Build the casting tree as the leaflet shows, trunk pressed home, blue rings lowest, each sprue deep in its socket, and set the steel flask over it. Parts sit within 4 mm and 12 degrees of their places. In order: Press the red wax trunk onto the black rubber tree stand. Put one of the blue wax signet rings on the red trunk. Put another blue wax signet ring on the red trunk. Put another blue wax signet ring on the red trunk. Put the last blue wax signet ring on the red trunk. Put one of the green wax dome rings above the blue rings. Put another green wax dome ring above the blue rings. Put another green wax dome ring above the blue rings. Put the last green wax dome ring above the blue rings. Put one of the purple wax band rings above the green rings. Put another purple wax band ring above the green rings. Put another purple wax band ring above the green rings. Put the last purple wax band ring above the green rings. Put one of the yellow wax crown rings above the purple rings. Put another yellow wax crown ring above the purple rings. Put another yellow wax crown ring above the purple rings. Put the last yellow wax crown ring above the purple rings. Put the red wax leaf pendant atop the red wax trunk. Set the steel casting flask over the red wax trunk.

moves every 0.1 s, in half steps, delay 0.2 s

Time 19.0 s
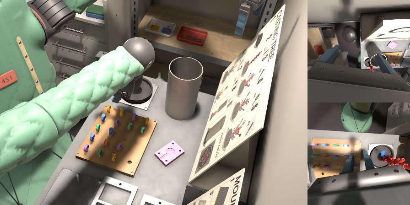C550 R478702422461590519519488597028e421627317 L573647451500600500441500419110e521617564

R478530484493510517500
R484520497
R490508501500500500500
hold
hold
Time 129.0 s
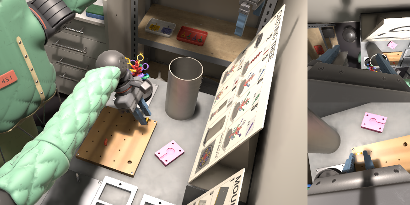C550 R504716416547586482465500406028e428653311 L573647451500600500441500419110e521617564

R500500500500500500493
hold
hold
hold
R497494499
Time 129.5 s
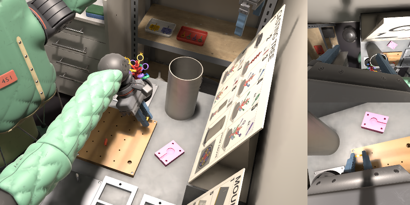C550 R505717415547586482465500406022e428654311 L573647451500600500441500419110e521617564

R497486499
R496474501
R498462507503500503500
R501452516505500511500
R502440535511500528500
R505432557516500543500
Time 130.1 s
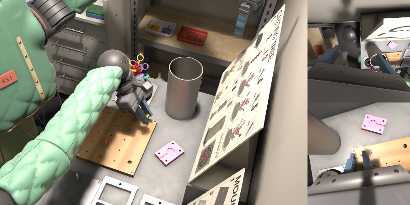C550 R505712416546587483465500406022e428650312 L573647451500600500441500419110e521617564

R509424577521500554500
R508424587523498560500
R503428591523498562500
R498436587522500556500
R493456571517500541500e558516564
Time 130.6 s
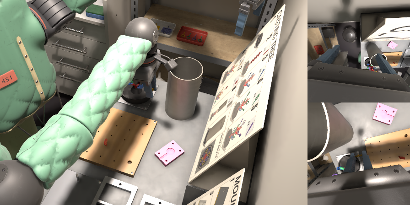C550 R507694434504600498466500406022e443648328 L574647451500600500441500419110e521617564

R486474557511500528500
R482496535505500515500
R480510517
R487510504
hold
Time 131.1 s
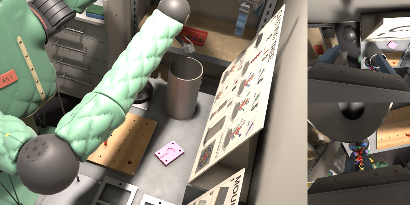C550 R505687448476597508466500406022e452650338 L573647451500600500441500419110e521616564

hold
R496498501502500499500
R496498501501502497500
R494498502501502496500
R492498502
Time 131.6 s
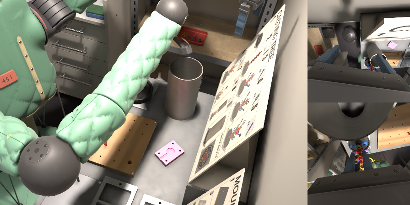C550 R504688449476597509466500406022e452650337 L573647451500600500441500419110e521617564

R490502501501500497500
R490504501
R490506501
R490504503
R490504503
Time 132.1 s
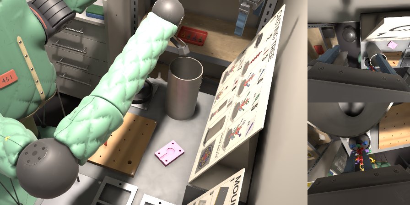C550 R503689449478597510465502406022e451651336 L573647451500600500441500419110e521617564

hold
hold
hold
R497496499500500500506
hold
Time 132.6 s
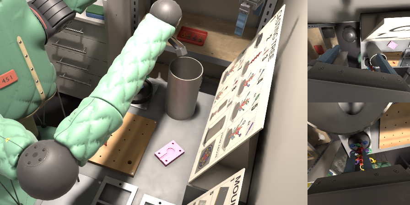C550 R502690450478597510465502406022e451651336 L573647451500600500441500419110e521617564

hold
R496498501
R498490501
R501476497
R501460489499500498500
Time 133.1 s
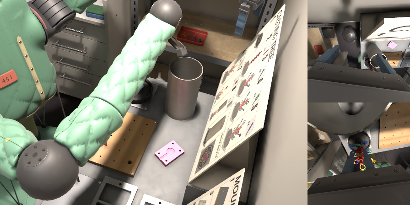C550 R502690450478597510465502406028e451651336 L573647451500600500441500419110e521617564

R497448478499500496500e487478493
R481452453496500489500e465472467
R457470423492500481500
R436494401490500476500
R424516392490500474500
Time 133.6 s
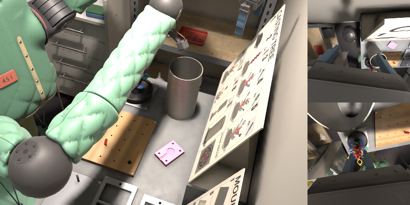C550 R500681443483598508465502406028e443644329 L573647451500600500441500419110e521616564

R421534388489500472500e396516402
R425544393487500473500e391520406
R426554397487500473500e389530413
R429566399487500473500e386544416
R442572409488500476500e400554428
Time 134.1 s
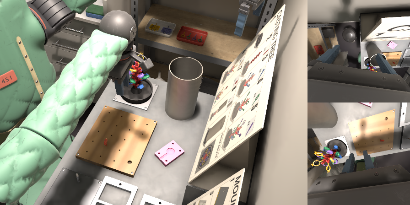C550 R482688415508600498465501406028e415647304 L573647451500600500441500419110e521617564

R457580423492500481500e418560444
R476570451495500491500
R493552477497500497500
R503530495
hold
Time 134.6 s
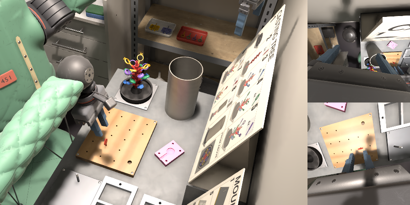C550 R471708395524597491466500406028e397659291 L573647451500600500441500419110e521617564

hold
hold
hold
R499504498
R501514497
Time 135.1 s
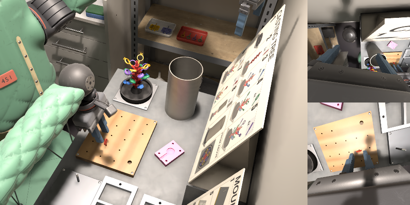C550 R472710395524597491466500406028e397660291 L573647451500600500441500419110e521617564

R503524497
R506530498
R506528498
R504518499
R499508498
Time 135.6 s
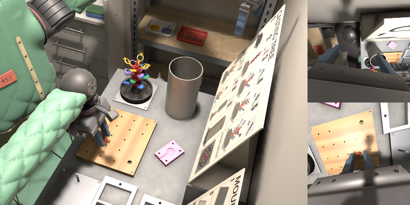C550 R473716395524597491466500406028e398664291 L573647451500600500441500419110e521617564

R497502499501500497492
R496498501
hold
hold
hold
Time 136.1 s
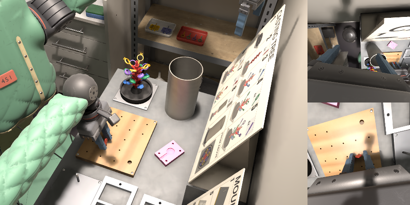C550 R474718395525596492466501406028e398665290 L573647451500600500441500419110e521617564

hold
R497496499
R497484499
R498470501
R502454512
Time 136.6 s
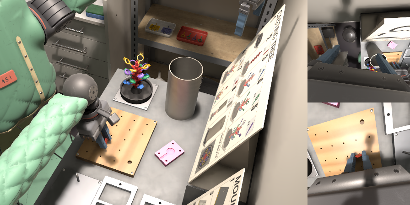C550 R474717395525596492466501406021e398665290 L573647451500600500441500419110e521617564

R506440527e527462521
R519420553e554444538
R527406573e573436553
R534400594e590434568
R538402603500500500500e593434578
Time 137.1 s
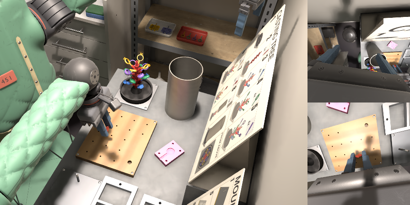C550 R477702402525596491466501406021e407652298 L573647451500600500441500419110e521617564

R541412611e597438589
R543422617e595442596
R544436622e595450604
R544454622e589462604
R538478608
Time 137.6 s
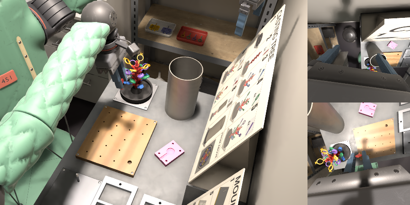C550 R489679434524597491465500406021e431634322 L573647451500600500441500419110e521617564

R528498583
R514512544
R503518516
R498514501
hold
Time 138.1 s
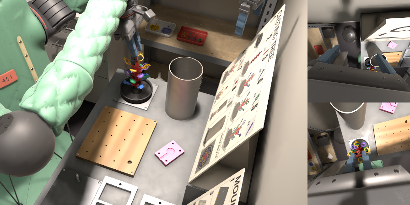C550 R495678452524597491465500406021e443631337 L573647451500600500441500419110e521617564

hold
hold
hold
R496500499502498499500
R496502499
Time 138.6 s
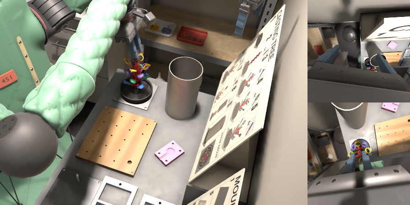C550 R495680452525596491466500406021e444632337 L573647451500600500441500419110e521617564

R496506499
R496508501502500499500
R496508501
R497508499
R497508499
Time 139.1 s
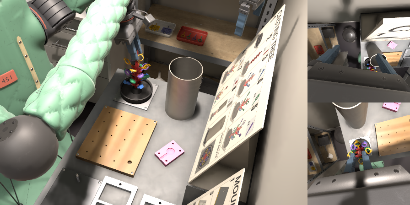C550 R495682452525597493466502406021e444634336 L573647451500600500441500419110e521617564

R497506499
hold
hold
hold
R496496501499500498507 L503496510
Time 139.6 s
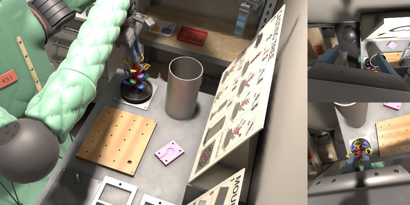C550 R495684452525597493466502406021e444635336 L573647451500600500441500419110e521617564

L513496523
R494486502500500500500 L528496542
R492472500500500500540 L538496553e503520518
R492456500500502500540 L531496547e502516514
R497448497503508501540 L521496533e504512507
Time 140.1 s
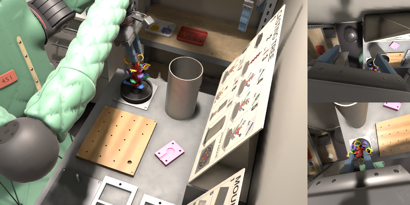C550 R495681452525596493466502406048e444633336 L579647459500600500441500419110e521620568

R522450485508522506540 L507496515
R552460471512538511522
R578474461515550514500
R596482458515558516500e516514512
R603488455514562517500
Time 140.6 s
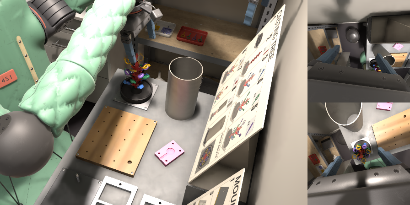C550 R504671447517598495444505417110e443631337 L582647463500600500441500419110e521621570

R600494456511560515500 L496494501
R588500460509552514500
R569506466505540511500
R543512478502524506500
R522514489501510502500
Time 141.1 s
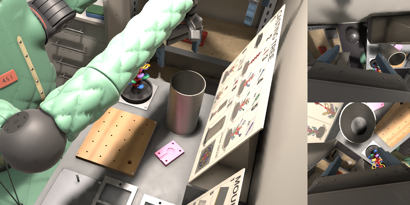C550 R529671437501600500412501453110e448634341 L582647463500600500441500419110e521621570

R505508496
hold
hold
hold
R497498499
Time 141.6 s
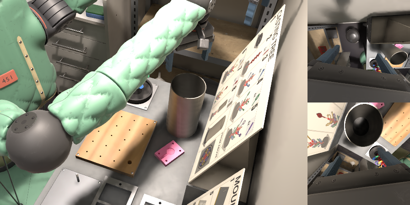C550 R532673436500600500410500457110e449635342 L582647463500600500441500419110e521621570

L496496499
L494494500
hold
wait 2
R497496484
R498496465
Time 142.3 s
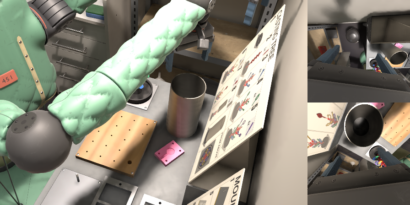C550 R532673436500600500410500457110e449635342 L582647463500600500441500419110e521621570

R497496438
R497498423e478512463
R498498432
R496496455
R498496480
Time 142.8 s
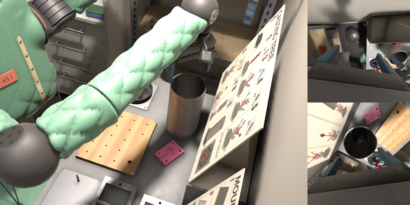C550 R532673421500600500410500457110e443636333 L582647463500600500441500419110e521621570

R498496492
R497498499
hold
hold
hold
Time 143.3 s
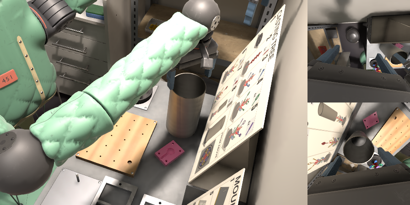C550 R532673418500600500410500457110e442637332 L582647463500600500441500419110e521621571

R498510501
R498526501
R498546501
R497558499
R497554499
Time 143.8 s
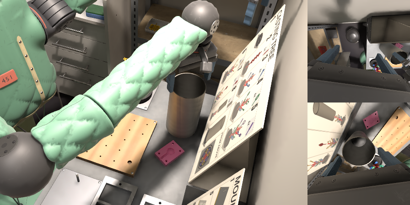C550 R532678418500600500410500457110e442640331 L582647463500600500441500419110e521621570

R496538499
R496514499
R496502499500502500460
R496496501500502500460
R498496501500500500460
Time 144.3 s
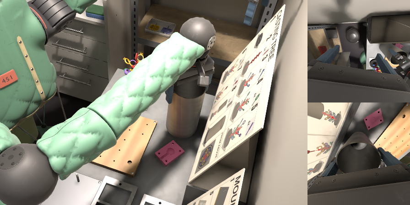C550 R532687418500600500410500457110e443644329 L582647463500600500441500419110e521621571

R498496501500498500490
R497498499499500498490
R498498501499500498490
R498494501
R496482501
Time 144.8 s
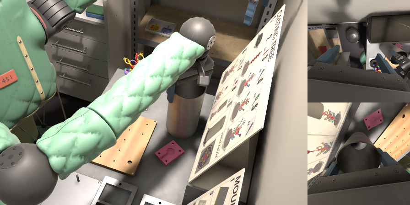C550 R532687418500600500410500457101e443644329 L582647463500600500441500419110e521621571

R496466501
R492438502
R486416509
R473386521e498450526
R459370536e495438531
